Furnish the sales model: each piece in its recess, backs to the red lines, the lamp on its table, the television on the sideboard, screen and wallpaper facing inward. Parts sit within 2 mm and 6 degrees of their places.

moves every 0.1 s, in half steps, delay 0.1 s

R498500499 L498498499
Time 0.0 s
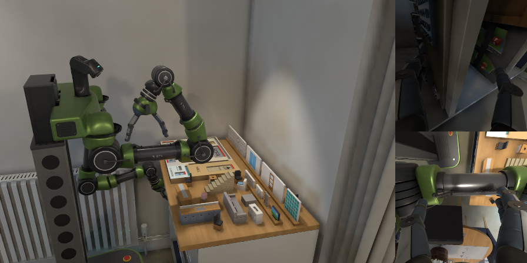C522 R451609517501600500593499537126t500425646i512574647m488574647e501631534 L465755646578554531449584480126t500575645i512426647m488426647e350715601

L492496497
L484494495
L465490484
L444486476
L418480465
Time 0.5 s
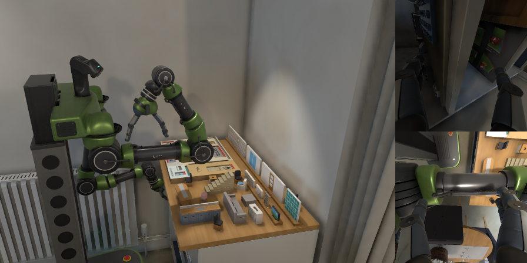C522 R451609517500600500593500537126t500425646i512574647m488574647e501631534 L461754645578555531449584480126t500575645i512426647m488426647e345714599

R496498499 L397478457
L384480451
L378486449
L386490452
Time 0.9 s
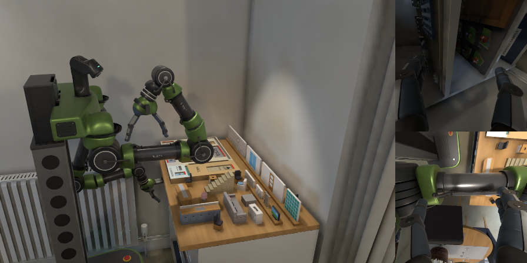C522 R450608517501600500593499537126t500425646i512574647m488574647e501631534 L441751636578555531449584480126t500575645i512426647m488426647e326705592

L399494458
L422496466
L444500476
L468500486
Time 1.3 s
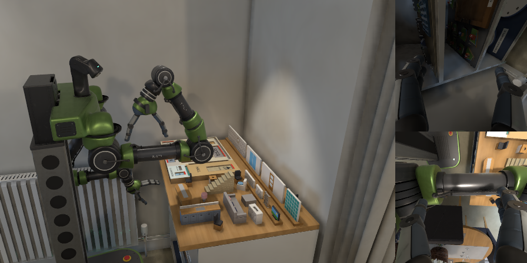C522 R450608517501600500593499537126t500425646i512574647m488574647e501631534 L428750630578554531449584480126t500575645i512426647m488426647e311694589

L484500495
hold
hold
hold
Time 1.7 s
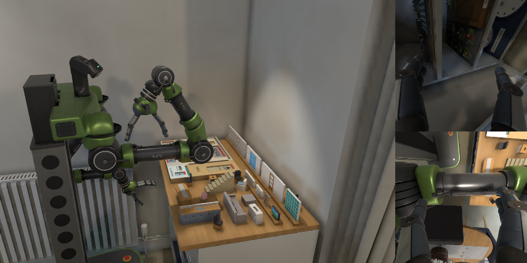C522 R451608517500600500593500537126t500425646i512574647m488574647e501631534 L425750629578555531449584480126t500575645i512426647m488426647e309693588

hold
R498494499 L498494499
R498486499e500488500 L498486499e500488500
R498476499e500478500 L498476499e500476500
R498466499e500468500 L500466500e501464498
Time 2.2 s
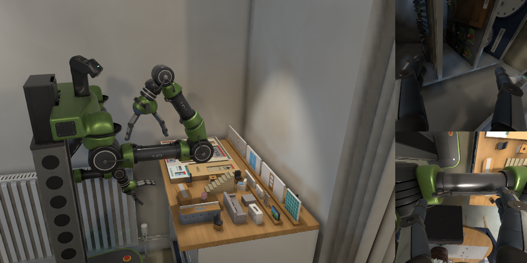C522 R451606517501600500593500537126t500425646i512574647m488574647e501629534 L425748629578554531449584480126t500575645i512426647m488426647e309691588

R497458501e500458500 L500458500e500456500
R497448501e500448500 L500448500e500450500
R497438501e500440500 L498438499e500446500
R498434499e500434500 L498434499e498444499
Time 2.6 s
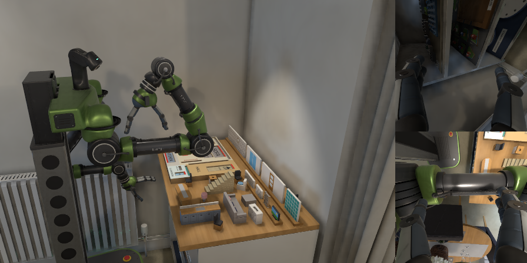C522 R451598517501600500593499537126t500425646i512574647m488574647e501620534 L425740629578554531449584480126t500575645i512426647m488426647e309683588

R497438498e500438500 L498438499e498444499
R497442498e500442500 L498442499e500446500
R498448499e500448500 L500448500e500448500
R498448499e500448500 L500448500e500448500
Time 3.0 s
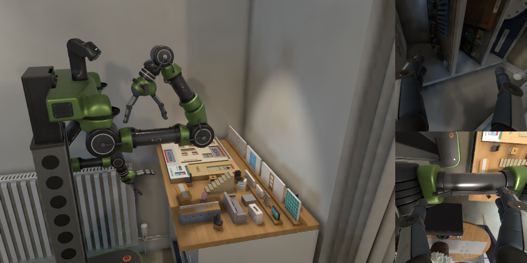C522 R451588517501600500593499537126t500425646i512574647m488574647e501610534 L425729629578555531449584480126t500575645i512426647m488426647e309673588

R497446501e500448500 L499446502e501446498
R496444499e500444500 L497444501e498444499
R496442499e500444500 L497442501e498444499
R498446499e500446500 L498446499e500446500
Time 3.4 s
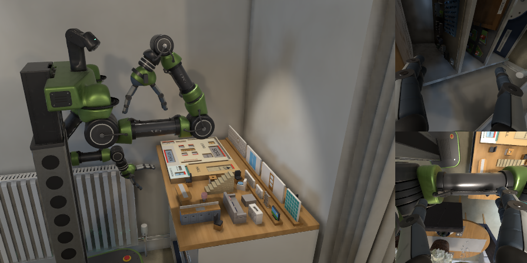C522 R450579517501600500593499537126t500425646i512574647m488574647e501601534 L425720629578555531449584480126t500575645i512426647m488426647e309664588

R498446499e500446500 L498444499e500446500
R498448499e500448500 L498448499e500446500
R498444499e500446500 L498444499e500446500
R496446499e500446500 L498446499e500446500
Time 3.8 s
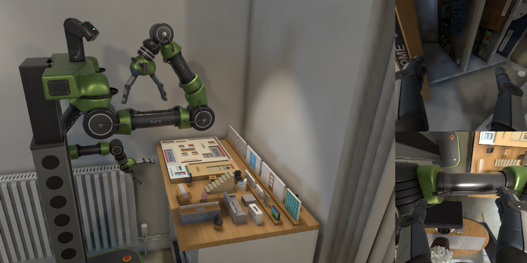C522 R451569517501600500593500537126t500425646i512574647m488574647e501592534 L425711629578555531449584480126t500575645i512426647m488426647e309655588

R496444499e500446500 L498444499e500446500
R496446499e500446500 L498444499e500446500
R498448499e500448500 L498448499e500448500
R498448499e500448500 L500448500e500448500
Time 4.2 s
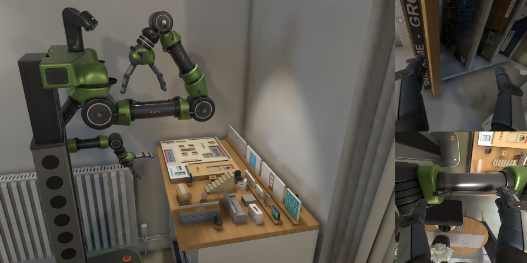C522 R451559517501600500593499537126t500425646i512574647m488574647e501582534 L425701629578555531449584480126t500575645i512426647m488426647e309646588

R498448499e500448500 L500448500e500448500
R498446499e500446500 L500446500e500446500
R496446499e500446500 L497446501e500446500
R496444499e500446500 L497446501e498446499
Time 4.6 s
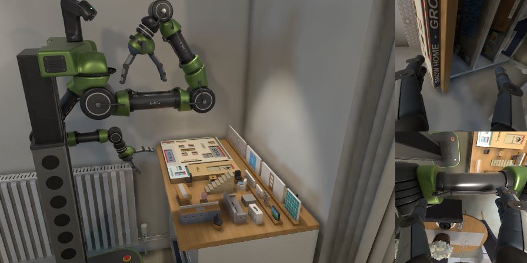C522 R451550517501600500593499537126t500425646i512574647m488574647e501573534 L425692629578555531449584480126t500575645i512426647m488426647e309637588

R496446499e500448500 L497446501e500446500
R498444499e500446500 L498444499e500446500
R498446499e500448500 L498446499e500446500
R498448499e500448500 L498448499e500446500
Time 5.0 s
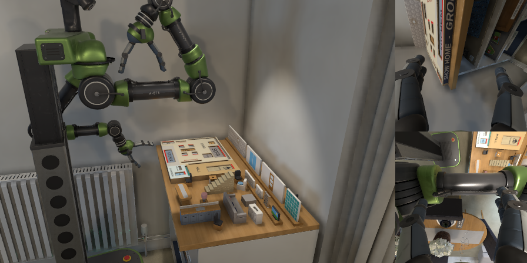C522 R451542517501600500593500537126t500425646i512574647m488574647e501564534 L425683629578555531449584480126t500575645i512426647m488426647e309627588

R497454498e500454500 L498452499e500446500
R496462499e500462500 L498460499e500450500
R496470499 L498470499e500464500
R497480501 L498482499e500480500
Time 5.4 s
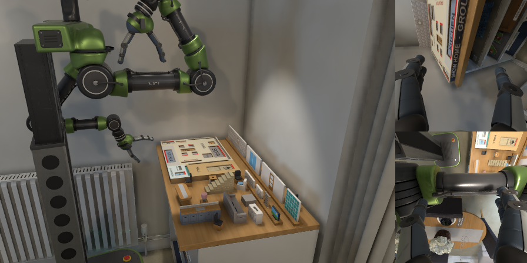C522 R450535517501600500593499537126t500425646i512574647m488574647e501557534 L425676629578554531449584480126t500575645i512426647m488426647e309619588

R498490499
hold
hold
hold
L503488495498494503500t500492500i500508500m500508500
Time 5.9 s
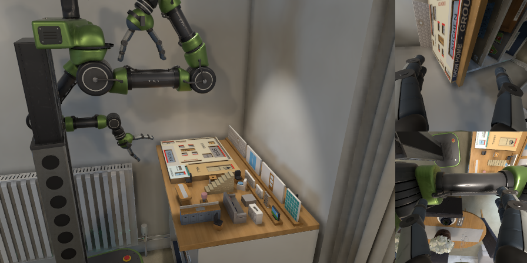C522 R451534517500600500593500537126t500425646i512574647m488574647e501556534 L425676629578555531449584480126t500575645i512426647m488426647e309618589

L513478487495486508500t500488500i500512500m500512500
L528468475492472516500t500489500i500511500m500511500
L539466466487458523500t500489500i500511500m500511500
L554472450476440525500t500489500i500511500m500511500
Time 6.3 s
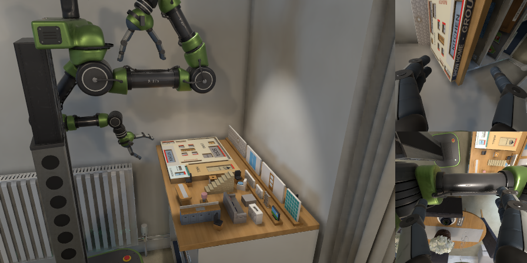C522 R450534517501600500593499537126t500425646i512574647m488574647e501556534 L428672627571560537447580472108t500563646i512438647m488438647e314624606

L568482437465424525500t500489500i500511500m500511500
L577490426449414517500t500489500i500511500m500511500
L581492424435408505500t500489500i500511500m500511500
L581494427429404506500t500489500i500511500m500511500
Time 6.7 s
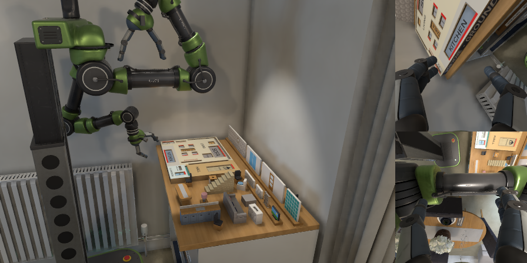C522 R451534517500600500593500537126t500425646i512574647m488574647e501556534 L440670615541579546464560429079t500549646i512453647m488453647e341639613

L581494431427406517500t500499500i500501500m500501500
L583494432432414532500t500492499i500506499m500506499
L582496434439424539500t500496500i500504500m500504500
L574496441447432530500t500492499i500506499m500506499
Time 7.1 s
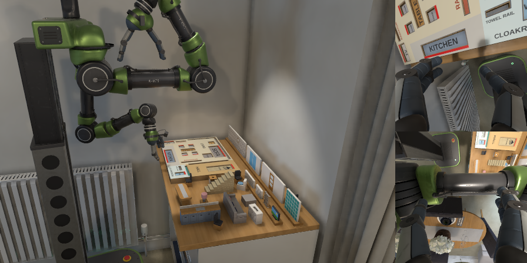C522 R450534517501600500593499537126t500425646i512574647m488574647e501556534 L452670604513595527499528404066t500542646i512458647m488458647e368643609

L560496448455440514500t500499500i500502500m500502500
L541498462466450501500i500501500m500501500
L525498473477464495500
L512498486486480496500
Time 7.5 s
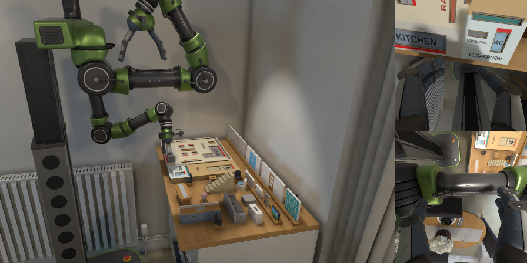C522 R451534517500600500593500537126t500425646i512574647m488574647e501556534 L462670595498600504531504405060t500539645i512462646m488462646e376643609

hold
hold
hold
hold
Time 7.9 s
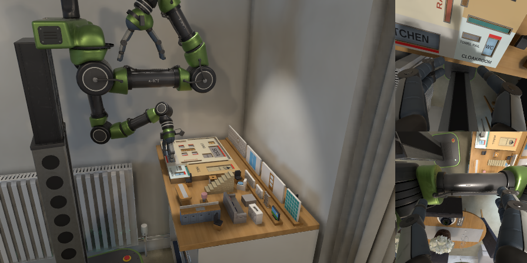C522 R451534517501600500593499537126t500425646i512574647m488574647e501556534 L463669594499600500537500407060t500539645i512462646m488462646e376643609

hold
hold
L496498499
L496498499
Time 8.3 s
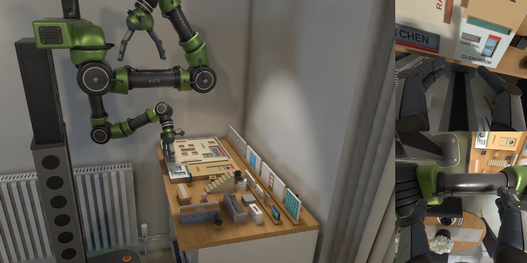C522 R451534517501600500593499537126t500425646i512574647m488574647e501556534 L463669594500600500537500407060t500539645i512462646m488462646e376643609

L496498499
hold
hold
hold
B500496499
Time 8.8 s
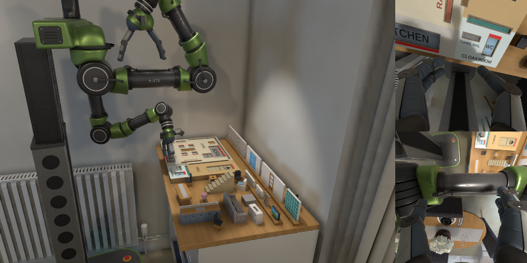C522 R451534517501600500593500537126t500425646i512574647m488574647e501556534 L463669594500600500537500407060t500539645i512462646m488462646e376643609

B501488497
B502478495
B503468492
B503458490
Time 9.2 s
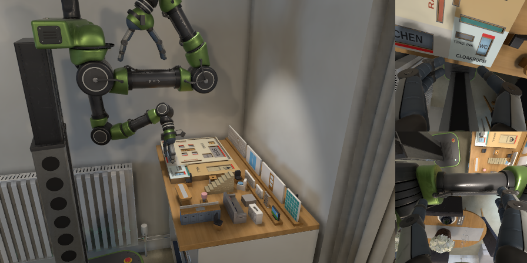C522 R453534510501600500593499536126t500425646i512574647m488574647e504556525 L467669587500600499535499406060t500539645i512462646m488462646e380643602

B504450487
B505444486
B505439485
B505436484
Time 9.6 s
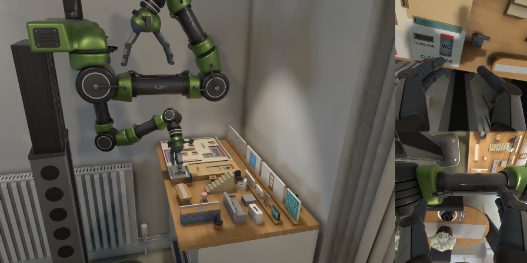C522 R463534482501600500595500532126t500425646i512574647m488574647e513556500 L480669558500600500531500405060t500539645i512462646m488462646e392643581

B504434484
B505434483
B505435484
B505438484
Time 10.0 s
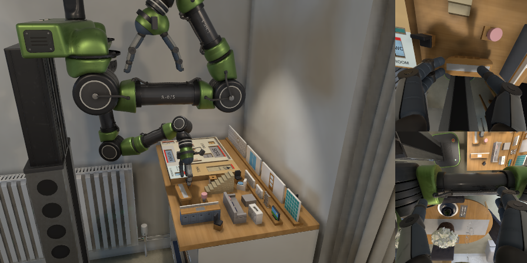C522 R471534453501600500596499527126t500425646i512574647m488574647e522556469 L492669528500600500527500404060t500539645i512462646m488462646e405643556

B504443486
B504450487
B503457489
B503466492
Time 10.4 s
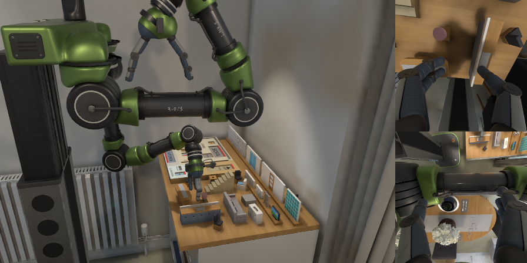C522 R476534433500600500597500524126t500425646i512574647m488574647e528556444 L499669508499600500523500403060t500539645i512462646m488462646e414643535

B502475494
B502486496
hold
hold
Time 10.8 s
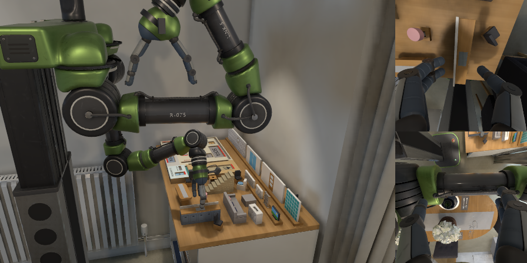C522 R478534425500600500597499523126t500425646i512574647m488574647e530556436 L502669500500600500522500403060t500539645i512462646m488462646e417643528

hold
hold
hold
hold
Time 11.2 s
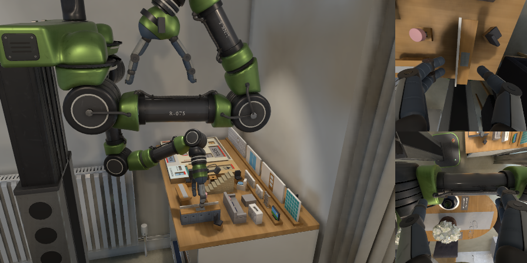C522 R478534427501600500597499523126t500425646i512574647m488574647e530556436 L502669501500600500522500403060t500539645i512462646m488462646e417643529

hold
hold
hold
L499502497
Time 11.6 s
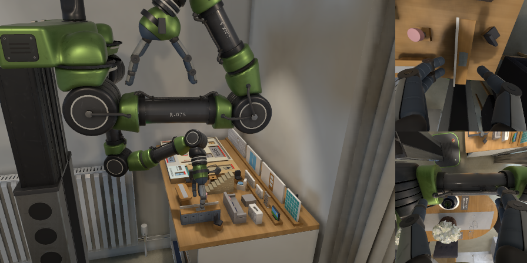C522 R478534426500600500597500523126t500425646i512574647m488574647e530556435 L502669500500600500522500403060t500539645i512462646m488462646e418643528

L502504494
hold
L501502496
hold
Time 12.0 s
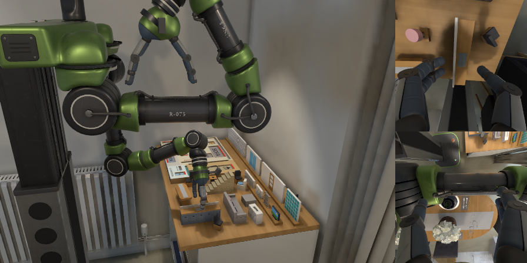C522 R478534426501600500597499523126t500425646i512574647m488574647e530556435 L502670500500600500522500403060t500539645i512462646m488462646e418643528

hold
hold
L497518501501500498500t500496500i500504500m500504500
L498536499t500495500i500505500m500505500
L498556499t500495500i500505500m500505500
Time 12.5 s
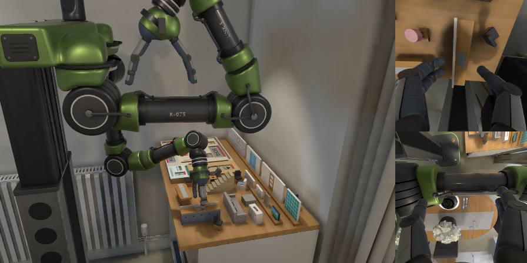C522 R478534426501600500597499523126t500425646i512574647m488574647e530556435 L502673499500600500522500403055t500537646i512464646m488464646e417643528

L498564499t500495500i500505500m500505500
L497560501t500495500i500505500m500505500
L497550501t500495500i500505500m500505500
L497534501t500495500i500505500m500505500
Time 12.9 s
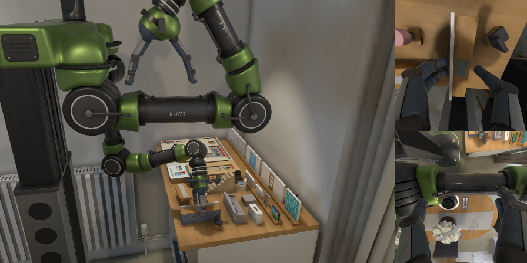C522 R478534426501600500597499523126t500425646i512574647m488574647e530556435 L502682499500600500522500403045t500532646i512469647m488469647e414643529

L497522501t500495500i500505500m500505500
L497512501t500495500i500505500m500505500
Lt500495500i500505500m500505500
Lt500495500i500499500m500499500
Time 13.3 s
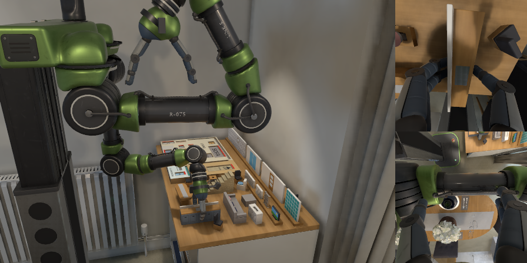C522 R478534426501600500597499523126t500425646i512574647m488574647e530556435 L502686499500600500522500403035t500526646i512474647m488474647e414643529

Lt500497499i500502499m500502499
Lt500493497i500506498m500506498
Lt500489496i500511497m500511497
Lt500488496
L500498500
Li500510498
Lm500510498
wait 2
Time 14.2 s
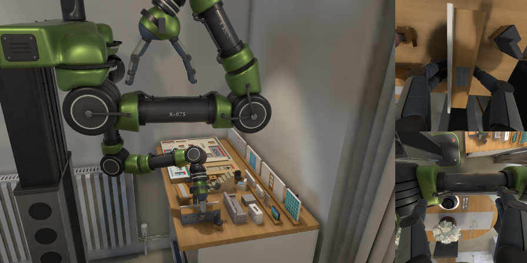C522 R478534426501600500597499523126t500425646i512574647m488574647e530556435 L502686499500600500522500403031t500524645i512476646m488476646e414643529

L498488499
L499474502
L496448509498496499500
L492428523500492500500
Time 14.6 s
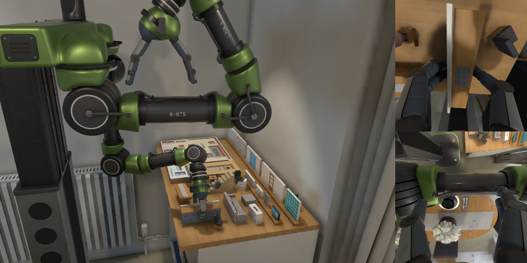C522 R478534426500600500597500523126t500425646i512574647m488574647e530556435 L502683500500600500523500403031t500524645i512476647m488476646e414643529

L483412548500484500500
L473410573500476500500
L464424603500464500500
L458444623500458500500
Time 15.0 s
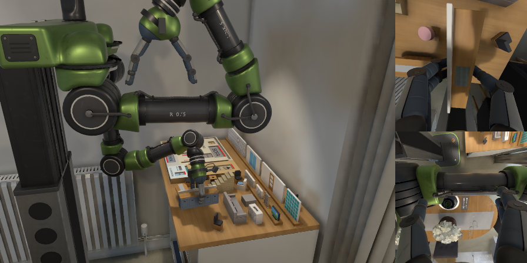C522 R478534426500600500597500523126t500425646i512574647m488574647e530556435 L499668510501600500535499406031t500524645i512476647m488476646e412643529

L454468637502452501500
L452484643502452501500
L452494643502450501500
L452498643502450501500
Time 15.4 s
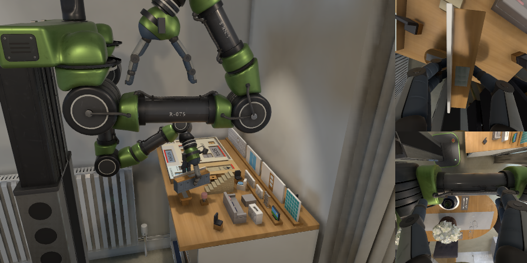C522 R478534426501600500597499523126t500425646i512574647m488574647e530556435 L492664534501600499560499420031t500524645i512476647m488476647e405643527

L452500643503450499500
L452500646503450499500
L452500646503450499500
L451500645502450501500
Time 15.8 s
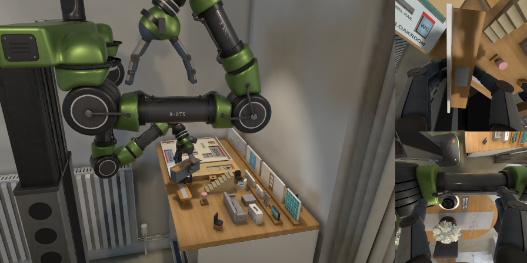C522 R478534426501600500597499523126t500425646i512574647m488574647e530556435 L484664558501600500580499440031t500524645i512476647m488476647e404643523

L451500645502450501500
L451500645502450501500
L451500645502450501500
L454500644502450501500
